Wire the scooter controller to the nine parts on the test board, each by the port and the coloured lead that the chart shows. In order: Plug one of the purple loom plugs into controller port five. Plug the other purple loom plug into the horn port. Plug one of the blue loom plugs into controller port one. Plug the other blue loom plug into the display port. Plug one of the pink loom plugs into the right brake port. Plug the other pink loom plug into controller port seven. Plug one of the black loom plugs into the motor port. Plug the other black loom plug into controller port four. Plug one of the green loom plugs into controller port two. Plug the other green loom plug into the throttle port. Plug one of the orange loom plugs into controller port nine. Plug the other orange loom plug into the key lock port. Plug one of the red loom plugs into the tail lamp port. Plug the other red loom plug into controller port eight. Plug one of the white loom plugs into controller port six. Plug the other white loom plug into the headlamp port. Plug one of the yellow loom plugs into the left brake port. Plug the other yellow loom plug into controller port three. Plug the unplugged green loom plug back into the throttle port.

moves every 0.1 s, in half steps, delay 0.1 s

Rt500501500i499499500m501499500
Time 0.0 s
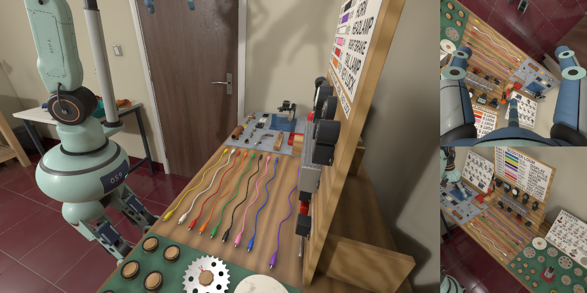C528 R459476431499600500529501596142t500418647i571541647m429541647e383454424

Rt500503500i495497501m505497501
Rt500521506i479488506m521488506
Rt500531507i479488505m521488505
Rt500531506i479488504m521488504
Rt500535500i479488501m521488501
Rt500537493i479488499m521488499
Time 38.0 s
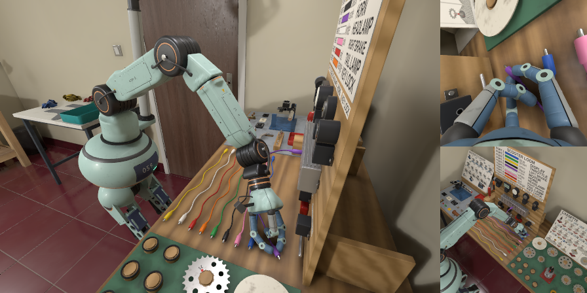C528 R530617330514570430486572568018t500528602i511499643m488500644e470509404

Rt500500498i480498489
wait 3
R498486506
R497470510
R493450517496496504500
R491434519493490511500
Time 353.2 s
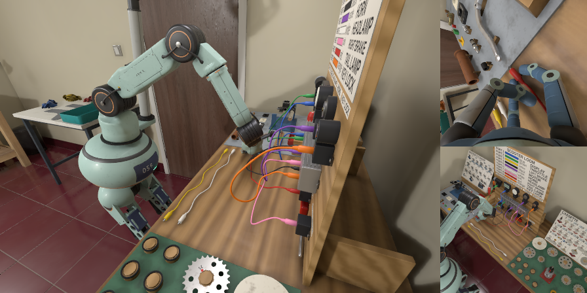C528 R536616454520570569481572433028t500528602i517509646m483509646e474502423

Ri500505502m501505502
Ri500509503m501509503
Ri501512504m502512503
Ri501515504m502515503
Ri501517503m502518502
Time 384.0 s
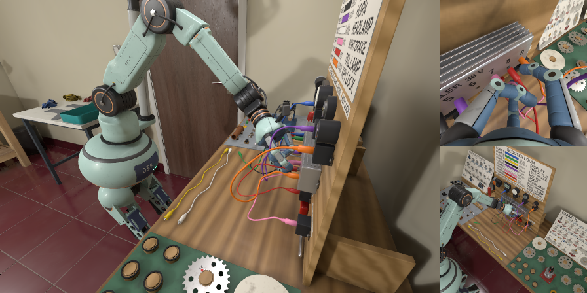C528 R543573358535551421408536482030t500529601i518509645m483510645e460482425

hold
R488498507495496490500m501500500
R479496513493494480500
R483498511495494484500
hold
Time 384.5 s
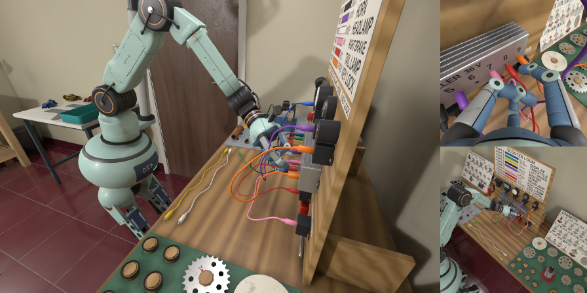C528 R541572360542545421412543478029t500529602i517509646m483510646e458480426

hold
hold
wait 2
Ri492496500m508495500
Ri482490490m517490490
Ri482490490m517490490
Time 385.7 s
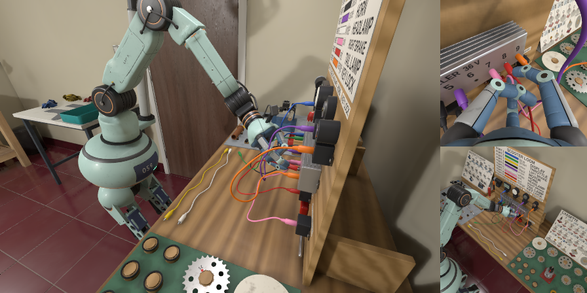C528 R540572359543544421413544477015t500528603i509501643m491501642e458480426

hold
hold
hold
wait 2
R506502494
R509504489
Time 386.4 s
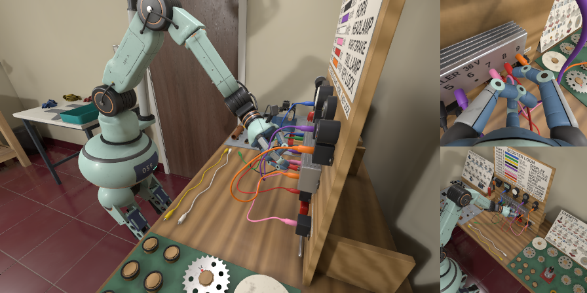C528 R540572359543544421413544477015t500528601i509501642m491501642e458480426

R515502489
R521502491
R525500490
R527500490
R526500492
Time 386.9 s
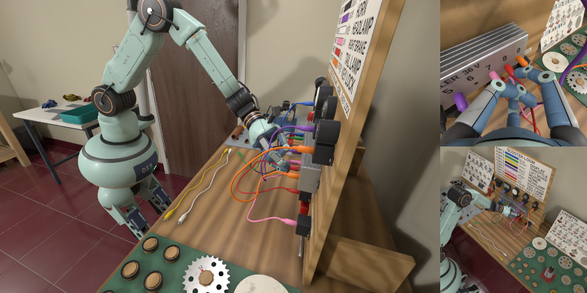C528 R542572358542544421413543478016t500528601i508504642m491505642e459481425

R520496495
R516498495t500500501
R512500495
R498504498
R486506501
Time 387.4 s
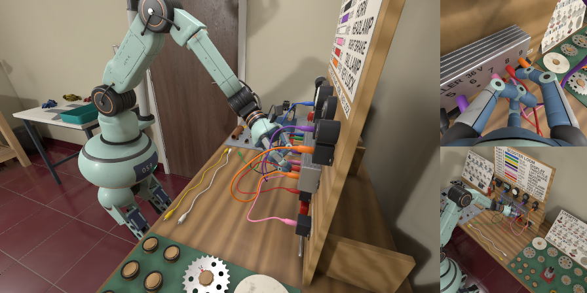C528 R543572358542544421413543478019t500529601i508507643m490508643e459481425

R488506501
Rt500500501
Rt500500499i481498489m519497489
hold
Ri501502499m500502499
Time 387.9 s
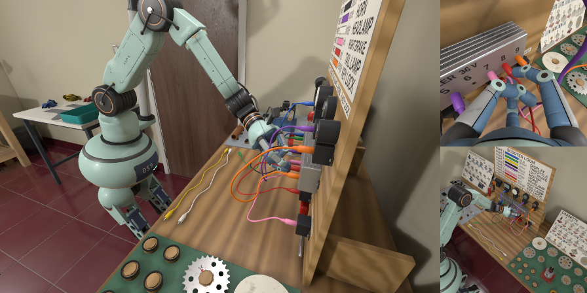C528 R541573358543544421413544477015t500528601i509500642m491501642e458481425

Ri508505499m492505499
Rt500500501i508505499m492505499
Ri509505498m491504498
R500500500t500500502i507506503m492505503
Rt500500501i502504505m498504505
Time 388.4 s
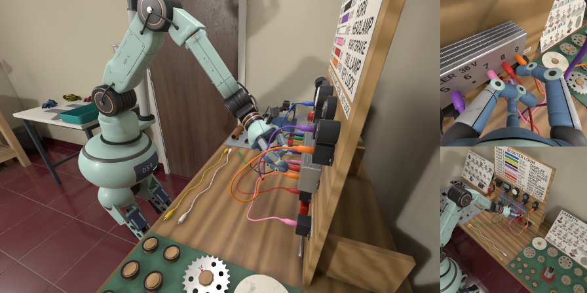C528 R540573358543544421413544477027t500529601i517505640m483506640e458480425

Ri497502504m503502504
Ri497501503m503501503
Rt500500499i498501502m502500502
hold
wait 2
R489490517
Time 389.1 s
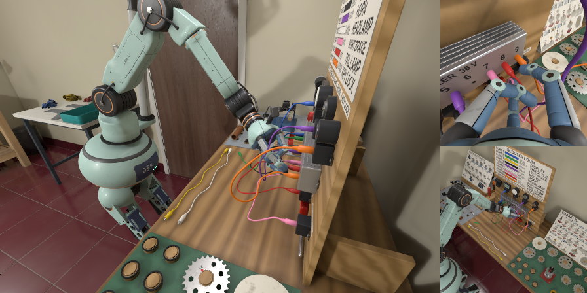C528 R540573358543544421413544477029t500529601i517510647m483509646e458480425

R474480536t500500501
R453474547
R433474549502502502500
R416486528508514497500
R410500504513524491500
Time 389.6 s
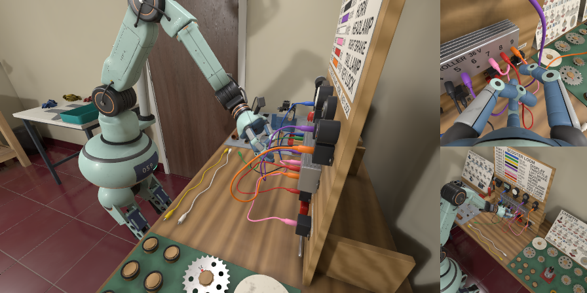C528 R531568368543544421413544477029t500529602i517510647m483509647e451473430

R443506494510518493500
R480502495
hold
hold
R469506486511524485500
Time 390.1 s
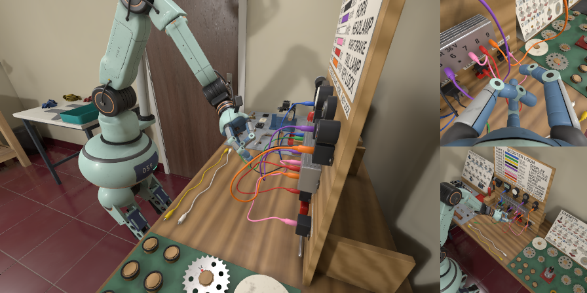C528 R519568368536547420413548490029t500529602i517510647m483509647e445469431

R436512474522546468500
R426506475523552462500
R425500483521554460500
R425500493519554461500
R424508499519554461500
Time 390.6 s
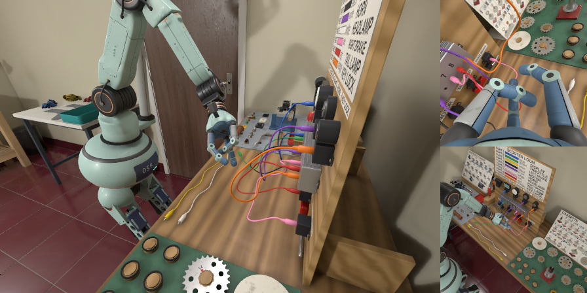C528 R503569363520553418433569528029t500529602i517510647m483509647e441466430

R428522499518556463500
R432538497516560467500
R440552498514562469500
R446560502512562471500
R453570509510562473500
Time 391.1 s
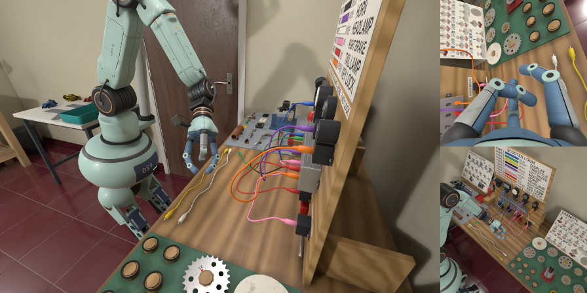C528 R483577363497562422485577562029t500529602i517510647m483509647e440466429

R459578515508560477500
R469584512507548487500
R476586506506534498500
R486572499504518502500
R492554497
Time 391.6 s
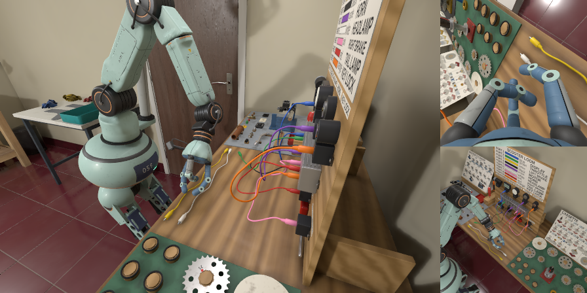C528 R472599366472569433528572563029t500528602i517510647m483509647e454478422

R496528496
R498508498
hold
hold
R493504488
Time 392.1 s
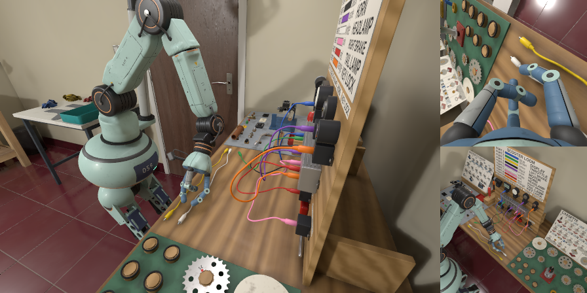C528 R471607365470570435529572563029t500529602i517510647m483509647e459483420

R486508477
R484512473
R484516473
R489518479
R491520483500498500500
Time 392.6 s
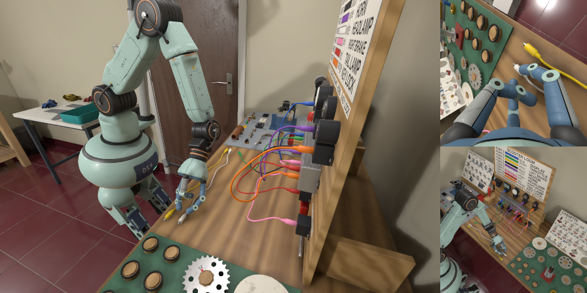C528 R467610359470570435529572563029t500529602i517510647m483509647e458484416

R493522490
R498522498
R500520500
R500516500
R500510500m500501500
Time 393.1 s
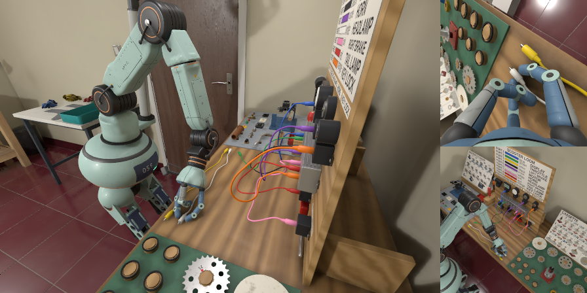C528 R466615358471570434529572564027t500529602i516508646m483508646e461489413

Ri501504502m500504501
Ri501508503m500508502
Ri501511504m500511503
Ri489502501m512502501
Ri480494489m520494489
Rm519495489
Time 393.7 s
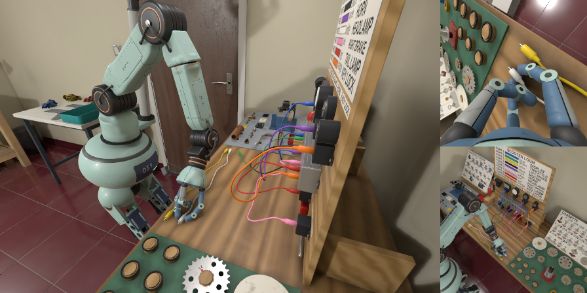C528 R467615358471570434529572563026t500528602i515507647m484507647e461489413

Ri486498491m513499491
Ri486501493m513501493
Rm513501494
Rt500500499i487501494
Rt500500498
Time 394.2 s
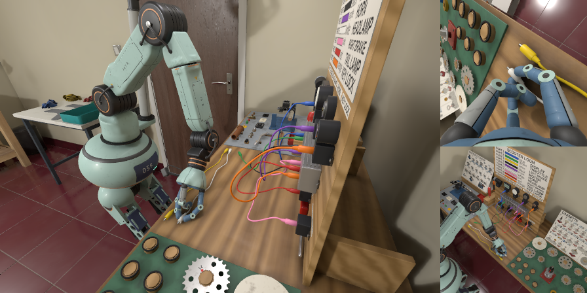C528 R466616358471570434529572564019t500528602i511504644m488504644e462489412

hold
hold
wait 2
Rt500500502i482492488m518493489
hold
Ri482493489
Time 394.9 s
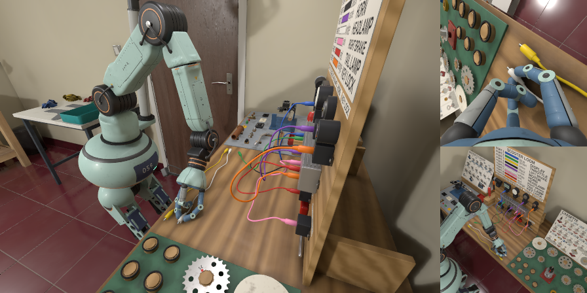C528 R467616358471570434529572564019t500529601i511502643m488503644e462489412

Ri483498491
Rt500500499i483500492m517497490
Rt500499498
Ri484501492m518497490
hold
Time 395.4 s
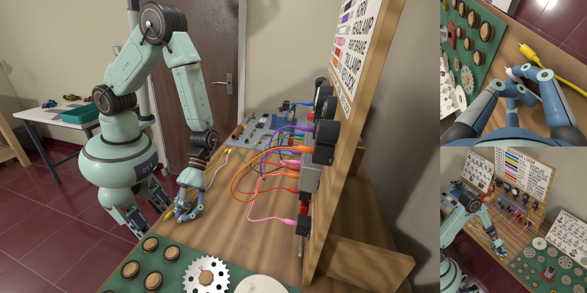C528 R467616358471570434529572564018t500528601i511499642m488501643e462489412

hold
R504486506
R509472511
R521454521500496504500
R534440528499490508500
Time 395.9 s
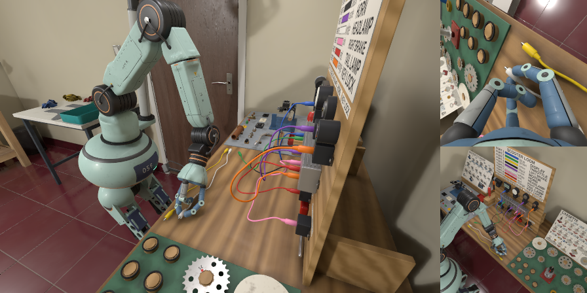C528 R468612359471570434528572564018t500528600i511499642m488501643e460487414

R550432533495478516500
R561432538492464525500
R565436542490454531500
R561440544490450535500
R561444546490450535500
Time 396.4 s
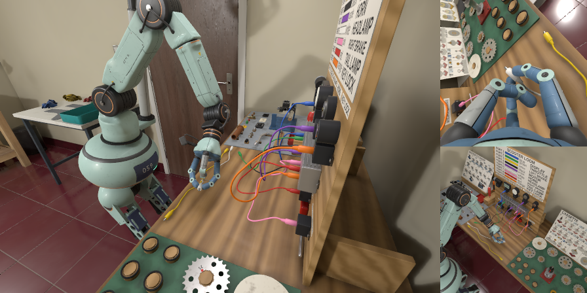C528 R483593369479560423493578563018t500528600i511500642m488501643e457479426

R563448548488448535500
R563452546488448535500
R567454544488448535500
R573458537490448535500
R580462529490448537500
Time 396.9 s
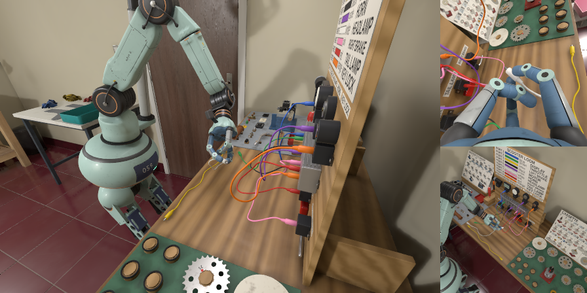C528 R502579381501549413441571539018t500528600i511500642m488501643e455475437

R585472512488448535500
R590480496488446535500
R595488480490450531500
R596494469492458527500
R594498464495470518500
